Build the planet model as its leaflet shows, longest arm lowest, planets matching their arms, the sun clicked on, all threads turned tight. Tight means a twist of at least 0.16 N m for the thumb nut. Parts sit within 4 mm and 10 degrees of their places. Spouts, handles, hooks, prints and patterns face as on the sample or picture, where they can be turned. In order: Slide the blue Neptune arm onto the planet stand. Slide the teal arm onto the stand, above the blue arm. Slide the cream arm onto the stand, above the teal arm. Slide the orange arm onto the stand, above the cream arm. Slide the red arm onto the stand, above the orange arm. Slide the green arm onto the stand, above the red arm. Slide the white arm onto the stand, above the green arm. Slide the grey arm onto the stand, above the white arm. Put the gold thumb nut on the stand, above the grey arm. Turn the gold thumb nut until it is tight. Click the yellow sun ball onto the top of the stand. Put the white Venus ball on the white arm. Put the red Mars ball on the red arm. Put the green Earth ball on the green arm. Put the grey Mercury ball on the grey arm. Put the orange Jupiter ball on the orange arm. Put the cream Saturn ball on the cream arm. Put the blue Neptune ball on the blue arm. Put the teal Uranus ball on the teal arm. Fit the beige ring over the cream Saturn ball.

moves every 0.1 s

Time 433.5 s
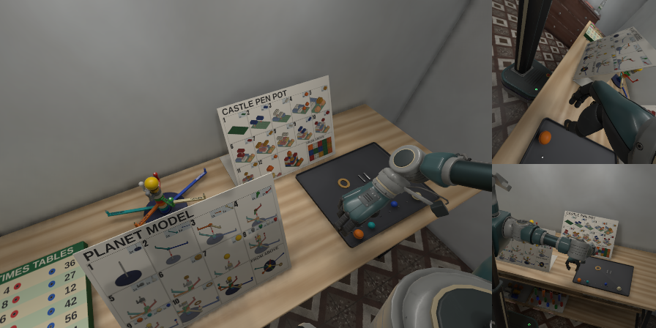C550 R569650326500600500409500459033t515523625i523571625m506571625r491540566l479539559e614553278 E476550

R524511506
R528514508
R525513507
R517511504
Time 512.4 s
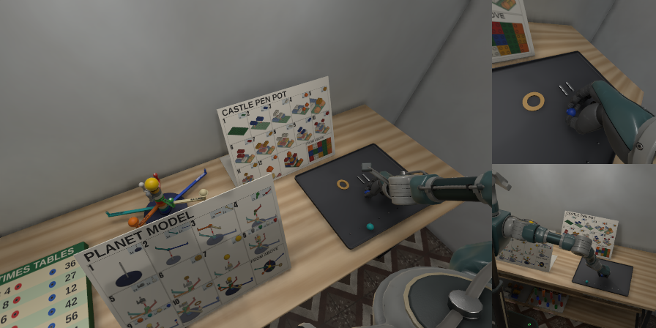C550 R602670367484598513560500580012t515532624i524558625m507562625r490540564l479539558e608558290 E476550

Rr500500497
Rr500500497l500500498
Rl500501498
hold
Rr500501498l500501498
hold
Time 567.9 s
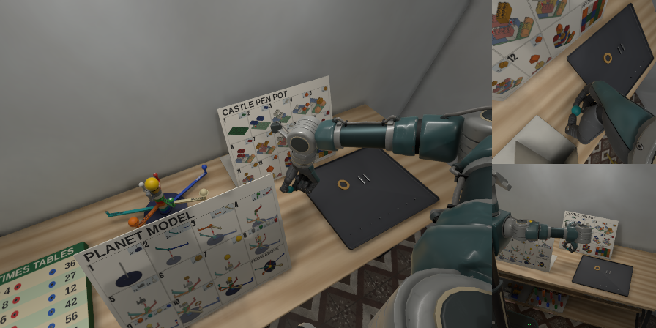C550 R526648352460582459568557546007t517531606i518561608m506543569r490541561l479540555e591560314 E476550

R463488503495497506500
R460486503498496507500
R457485503499495507500
R455484504499495507500
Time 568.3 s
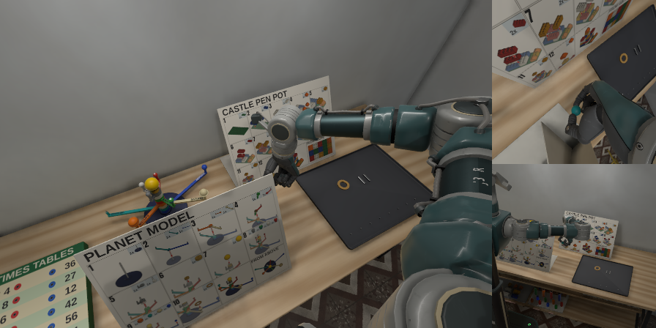C550 R510643354455576453560564548007t517531606i518561608m506543569r490541561l479540555e584561320 E476550

R454484505499495507500e475499517
R453484505498495507500
R453484504498495507500
R453485504498495507500
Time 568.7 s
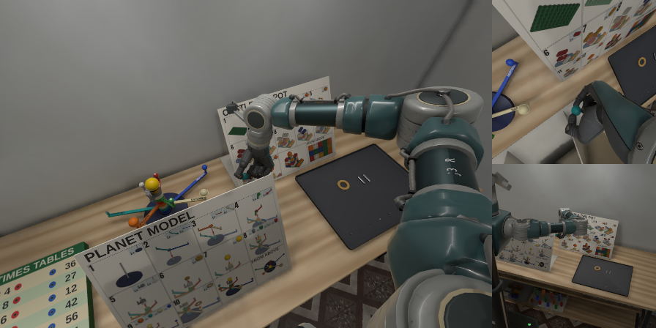C550 R491637356452570448550571550007t517531606i518561608m506543569r490541561l479540555e573562326 E476550

R453484504498495507500
R453484504498494507500
R453484504497494507500
R454485504497495507500e464501512
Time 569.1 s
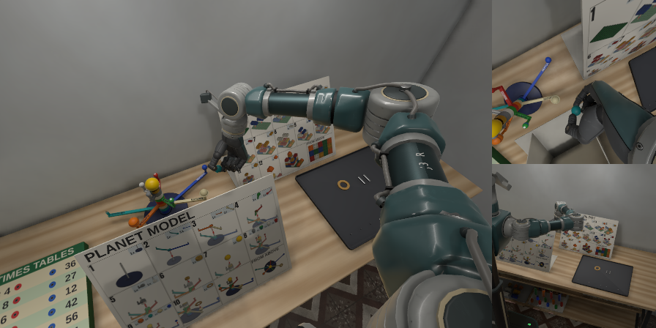C550 R473630357450564441539577550007t517531606i518561608m506543569r490541561l479540555e561563332 E476550

R459487504497496506500
R465488503499497504500
R475491501502499501500
R481491500506501497500
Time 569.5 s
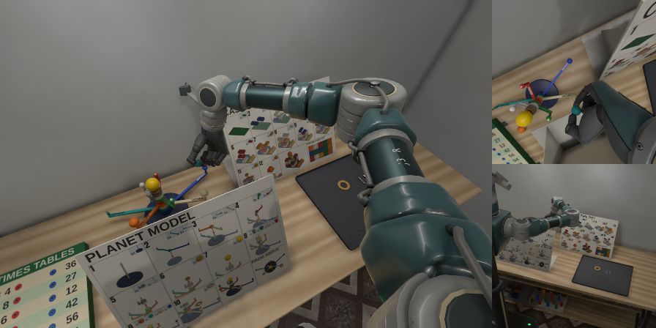C550 R460626359449561439534579551007t517531606i518561608m506543569r490541561l479540555e550563335 E476550

R481491499511503493500
R476489498515504489500
R472489498517504488500
R472489499517505487500e460479504
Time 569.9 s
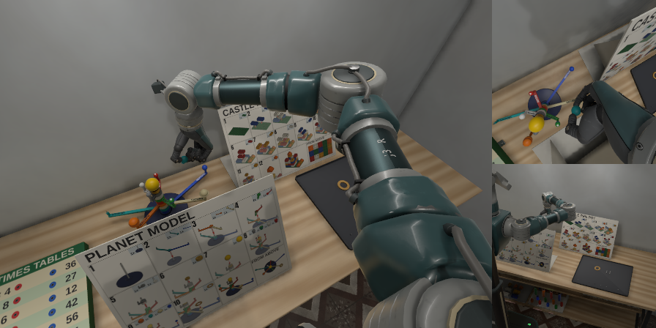C550 R451623359457578456547562563007t517531606i518561608m506543569r490541561l479540555e540557337 E476550

R473490499516505487500
R474489499515505487500
R479491498512504490500
R484494498509503492500
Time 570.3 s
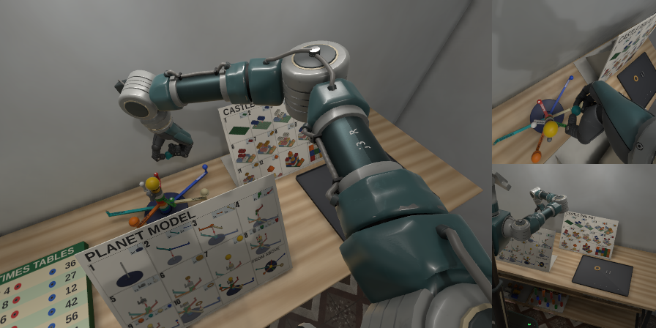C550 R442619360468591474560541569007t517531606i518561608m506543569r490541561l479540555e524550336 E476550

R492497499505501496500
hold
hold
hold
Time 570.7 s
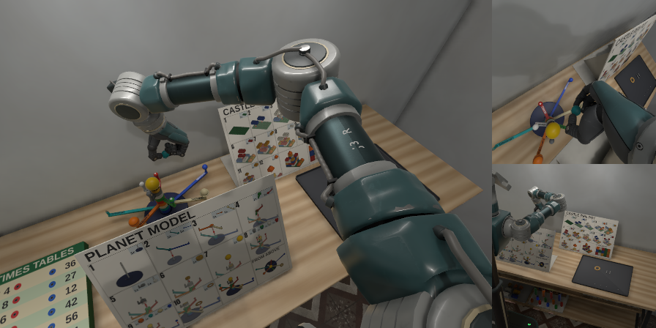C550 R441619360470592477561538570007t517531606i518561608m506543569r490541561l479540555e520549336 E476550

hold
hold
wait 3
B500503500
B499512500
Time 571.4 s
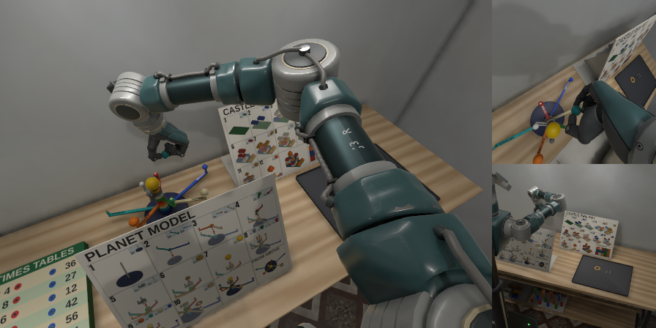C550 R441619360470592476561538570007t517531606i518561608m506543569r490541561l479540555e520549336 E476550

B499526500
B498540500
R495499496 B498552501
B497560501
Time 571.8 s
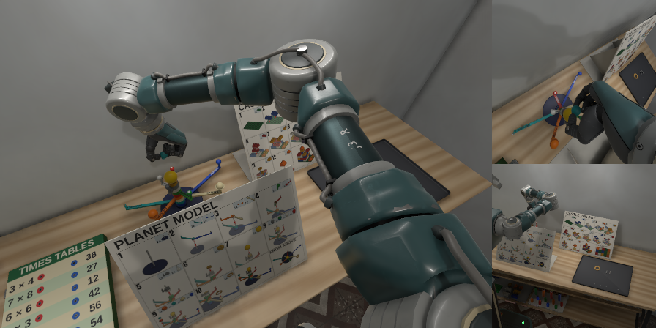C550 R440619359470592476561538570007t517531606i518561608m506543569r490541561l479540555e522549337 E476550

B497564501
B497564500
B498561500
B498555500
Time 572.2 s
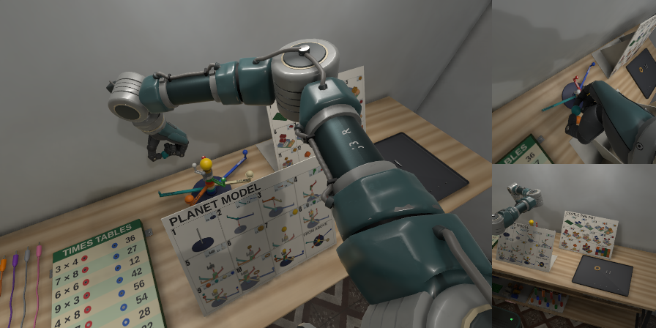C550 R441619360470592477561538570007t517531606i518561608m506543569r490541561l479540555e523549337 E476550

B498546501
B498534501
B499520500
hold
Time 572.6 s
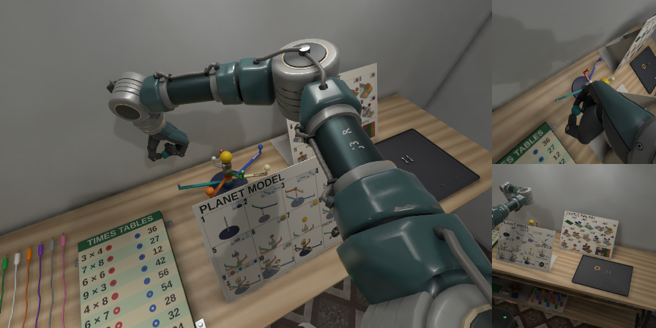C550 R441619360470593477561537570007t517531606i518561608m506543569r490541561l479540555e522549337 E476550

hold
hold
hold
hold
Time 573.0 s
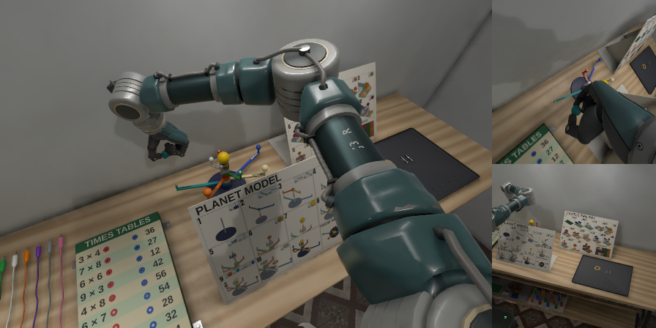C550 R441619360470592476561538570007t517531606i518561608m506543569r490541561l479540555e520549336 E476550

hold
hold
hold
hold
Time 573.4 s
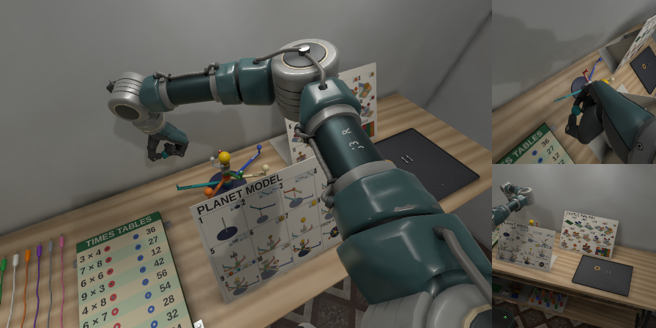C550 R441619360470592476561538570007t517531606i518561608m506543569r490541561l479540555e520549336 E476550

R499507500502499498500
R497516501504499496500
R496527503507498494500
R496532505509497493500
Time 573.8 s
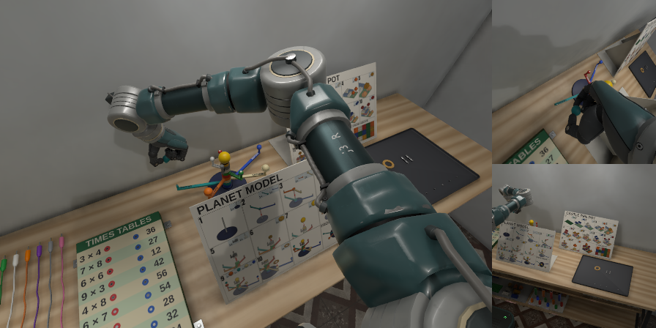C550 R440626361476595482561530573007t517531606i518561608m506543569r490541561l479540555e517551335 E476550

R496536505510497492500
R496537505510497492500e475516492
R496536505510497493500
R496532504509497494500
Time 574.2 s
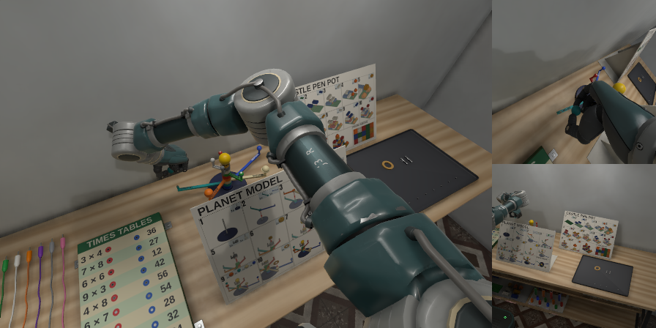C550 R439643364486599494560513579007t517531606i518561608m506543569r490541561l479540555e507559333 E476550

R498528502507498495500
R499522501506499496500
R499519500505499497500
R498518500504499497500
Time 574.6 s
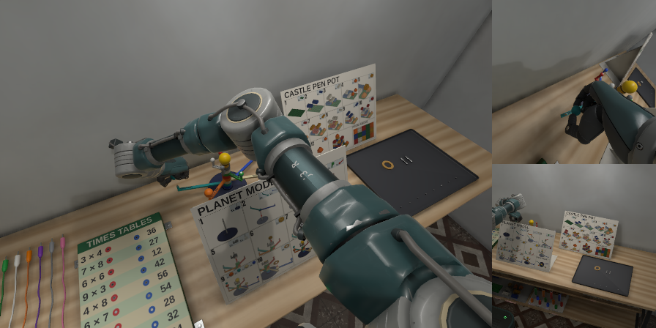C550 R439652366492600501559504580007t517531606i518561608m506543569r490541561l479540555e502566330 E476550

R498517500503499498500
R499515500503500498500
R500509499
hold
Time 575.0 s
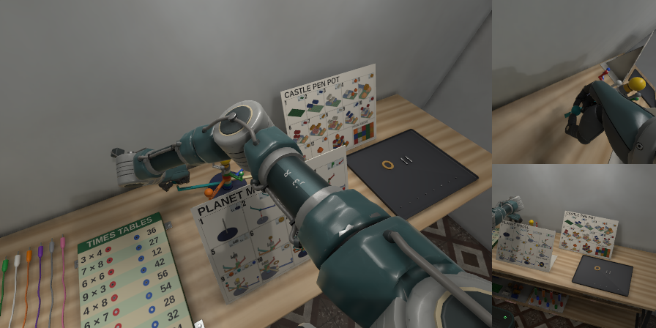C550 R439657366494600504559500581007t517531606i518561608m506543569r490541561l479540555e499570327 E476550

R499499499501500500500
hold
hold
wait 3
R501499499
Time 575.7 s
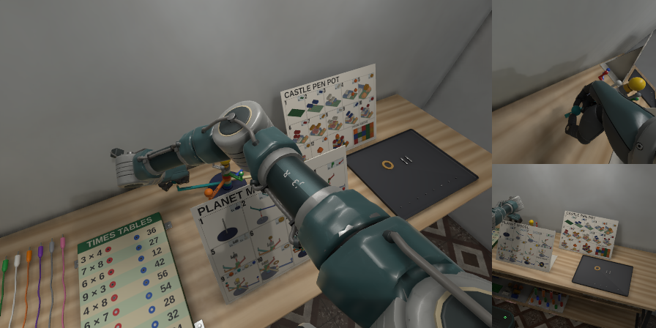C550 R438657366494600504559500581007t517531606i518561608m506543569r490541561l479540555e498570327 E476550

hold
hold
hold
R501501498
R501503497
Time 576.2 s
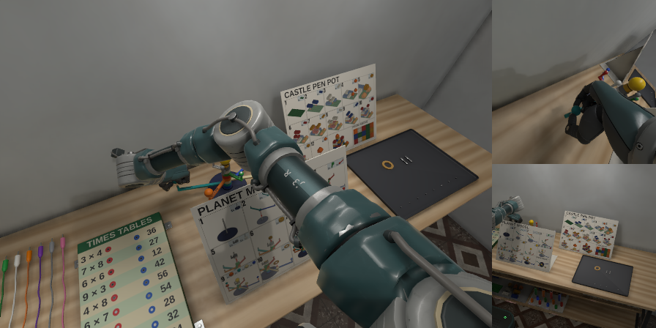C550 R439657366494600504559500581007t517531606i518561608m506543569r490541561l479540555e499570328 E476550

R501505497
R500504498
R500503498
hold
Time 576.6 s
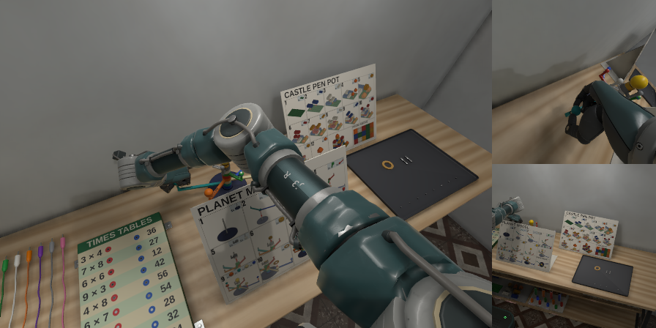C550 R439659366494600504559500581007t517531606i518561608m506543569r490541561l479540555e499571327 E476550

hold
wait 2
R499500500
R499501500
R500503499
